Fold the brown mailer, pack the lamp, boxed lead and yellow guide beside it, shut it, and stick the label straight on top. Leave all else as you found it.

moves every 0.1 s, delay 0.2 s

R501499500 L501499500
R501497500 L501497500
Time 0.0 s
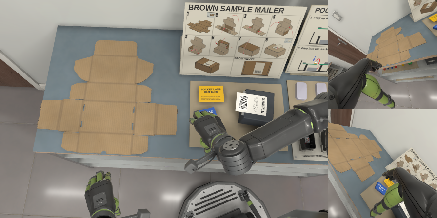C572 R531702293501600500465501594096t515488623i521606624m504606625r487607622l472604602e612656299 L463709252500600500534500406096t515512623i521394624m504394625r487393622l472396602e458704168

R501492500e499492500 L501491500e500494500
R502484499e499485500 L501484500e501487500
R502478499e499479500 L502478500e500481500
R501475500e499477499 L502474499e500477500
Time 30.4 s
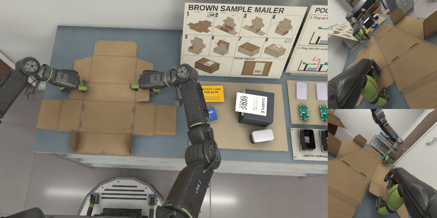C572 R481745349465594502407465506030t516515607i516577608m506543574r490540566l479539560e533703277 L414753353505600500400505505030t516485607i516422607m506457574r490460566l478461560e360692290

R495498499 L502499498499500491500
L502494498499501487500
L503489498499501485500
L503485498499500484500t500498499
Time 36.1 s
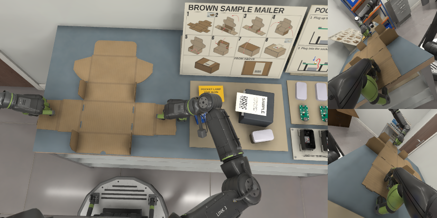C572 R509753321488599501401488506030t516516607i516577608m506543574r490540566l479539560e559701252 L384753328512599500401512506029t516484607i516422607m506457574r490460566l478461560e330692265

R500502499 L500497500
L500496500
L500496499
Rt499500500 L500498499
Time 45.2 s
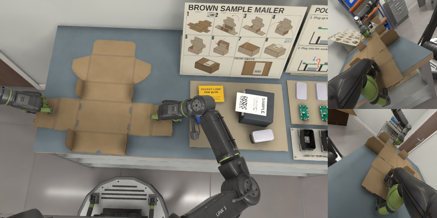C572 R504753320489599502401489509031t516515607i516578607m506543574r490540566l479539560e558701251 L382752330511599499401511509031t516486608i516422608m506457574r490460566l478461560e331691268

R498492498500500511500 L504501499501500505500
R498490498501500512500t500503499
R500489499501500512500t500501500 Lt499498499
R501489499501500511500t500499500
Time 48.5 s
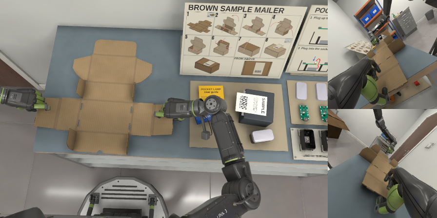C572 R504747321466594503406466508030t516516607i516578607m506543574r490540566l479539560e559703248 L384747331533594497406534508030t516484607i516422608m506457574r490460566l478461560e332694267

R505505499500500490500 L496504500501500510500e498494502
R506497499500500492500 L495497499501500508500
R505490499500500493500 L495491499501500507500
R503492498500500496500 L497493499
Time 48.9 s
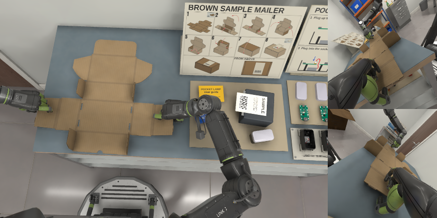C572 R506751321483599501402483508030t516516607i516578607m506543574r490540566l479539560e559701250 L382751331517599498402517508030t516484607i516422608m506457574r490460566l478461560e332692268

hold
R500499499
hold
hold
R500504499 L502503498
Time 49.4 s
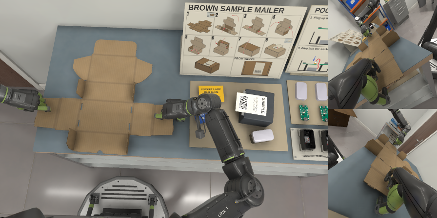C572 R507749320488599501401488508030t516516607i516578607m506543574r490540566l479539560e560699251 L381749331512599499401512509030t516484607i516422608m506457574r490460566l478461560e330689268

R500509498 L503508496
R499509498 L503509497
R499506499 L503506499
R499503499i500499500 L501503499
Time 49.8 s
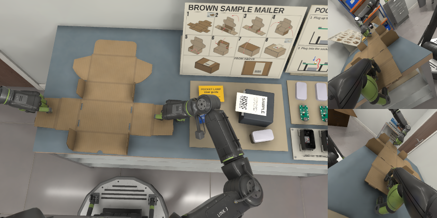C572 R507752320488599501401488508030t516516607i516578607m506543574r490540566l479539560e560700250 L381752330512599499401512509030t516484607i516422608m506457574r490460566l478461560e331690267

hold
hold
hold
L501497500
Rt501500500 L501496500
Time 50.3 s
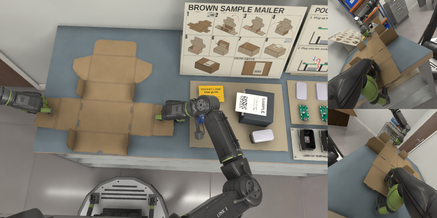C572 R507753320488599501401488508030t516516607i516578607m506543574r490540566l479539560e560701250 L382753330512599499401512509030t516484607i516422608m506457574r490460566l478461560e331691268

hold
L500498499
hold
hold
R498502498 L502499499
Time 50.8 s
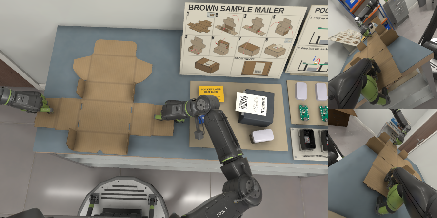C572 R507753320488599501401488508030t516516607i516578607m506543574r490540566l479539560e560701251 L382752331512599499401512509030t516484607i516422608m506457574r490460566l478461560e331691268

R496502499 L503499499
R495501499 L504499499
R495501499t500501500i500501501 L504499499
R495501499i500501500 L505499499
R495501499 L505499498
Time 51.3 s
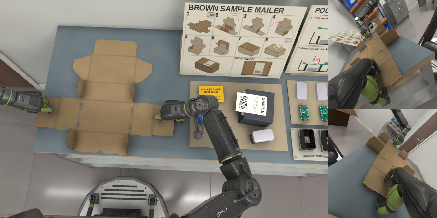C572 R506753320488599501401488508029t516516607i516577607m506543574r490540566l479539560e559701251 L383752330512599499401512509030t516484607i516422608m506457574r490460566l478461560e331691268

hold
R496502498 L503499499t500497499
Lt500497498
Lt499496498
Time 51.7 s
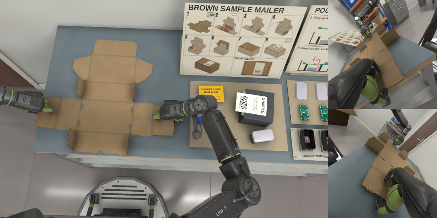C572 R505753321489599501401489509030t516515607i516578607m506543574r490540566l479539560e559701251 L384752330512599499401512508032t516486608i516422608m506457574r490460566l478461560e331691268

R496501499t499502499 L503499499500500500500
R496499498500500504500 L504500499500500503500t499496498
R497495498500500508500 L505500499500501506500
R500492499501500510500 L503500499501500505500
R502489500501500511500t500499500e501499497 L500499499501500502500
R501489499501500512500 L499499498500500501500t500501500
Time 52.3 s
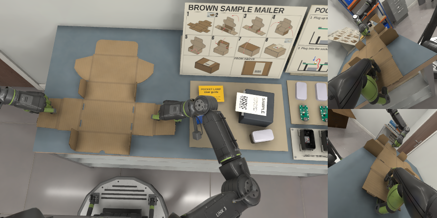C572 R504752320483599501402483508028t516517606i516578607m506543574r490540566l479539560e559702250 L385753330507600499401507509028t516482606i516422608m506457574r490460566l478461560e332691269

R501489499501500511500 Lt500502501
R499490499500500507500
R499489499
R498489499 Lt500501500
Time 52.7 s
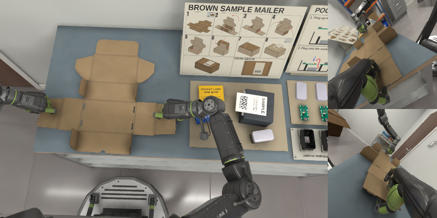C572 R504747320466594503406466508029t515517607i516578607m506543574r490540566l479539560e559702248 L385753330505600499400505508028t516482606i516422608m506457574r490460566l478461560e332690268

R498487499
R494479500
R492473500t501499500 L500499499500500499500
R494481500 L500498499500500496500
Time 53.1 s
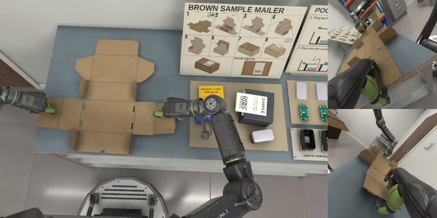C572 R503743320465593503407464508029t515516607i516578607m506543574r490540566l479539560e560701248 L385753330505600499400505509030t516484607i516422608m506457574r490460566l478461560e332690269

R498493499 L499496499500500492500
L499492500499500489500
L499488499499500486500
L499486499499500484500
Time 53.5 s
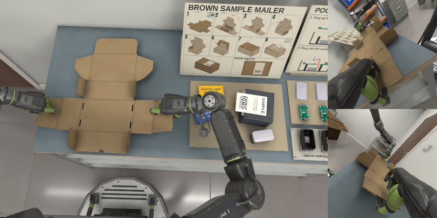C572 R501735321465594503407465508030t516516607i516578607m506543574r490540566l479539560e561699249 L385752330511599499401511508030t516484607i516422608m506457574r490460566l478461560e331691268

L499485499499500485500
L501483499499500491500
Rt499500500 L503480499
L506474499e494489501
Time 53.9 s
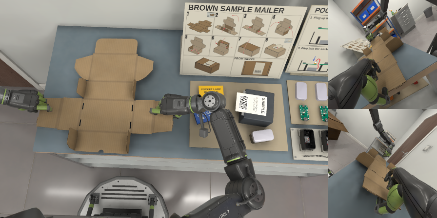C572 R501735321465593503407465508030t516516607i516578607m506543574r490540566l479539560e561699249 L385746330533594497406533508030t516484607i516422608m506457574r490460566l478461560e332693266

L508471499e494488501
L506481498e497493501
hold
Rt500501500 L500499499500500499500
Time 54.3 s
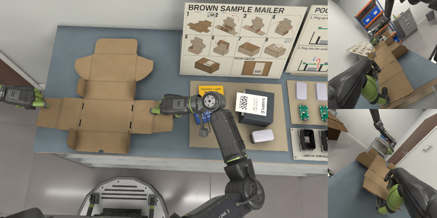C572 R501736321465593502407464508030t516516607i516578607m506543574r490540566l479539560e561700249 L388736330535594497407535508030t516484607i516422608m506457574r490460566l478461560e329690266

hold
R501501499 L500502499
R509512500 L497514501
R516524501 L494527502
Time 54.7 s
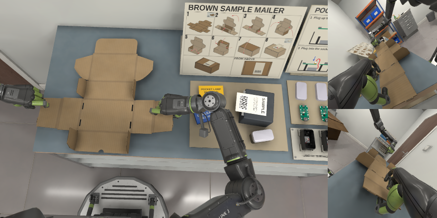C572 R501736321465593502407465508029t516516607i516578607m506543574r490540566l479539560e561699249 L388734330536593497407536508030t516484607i516422608m506457574r490460566l478461560e329689266

R513525501 L495528501
R506521500500500499500 L497521500500500502500
R502516499500500493500 L498516499501500507500
R500513499500500487500 L499513499502500513500
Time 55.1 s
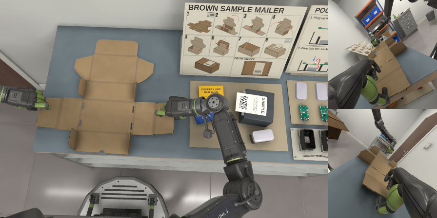C572 R506744321464593502407464509029t516516607i516578607m506543574r490540566l479539560e559702249 L386744331536593497407536508030t516484607i516422608m506457574r490460566l478461560e332693267

R502509499500500487500t500499500e503492506 L498509500501500513500
R504505498499500490500 L496504500501500510500
R506497499499500492500 L495497499501500508500
R505491498500500493500 L495491499501499507500
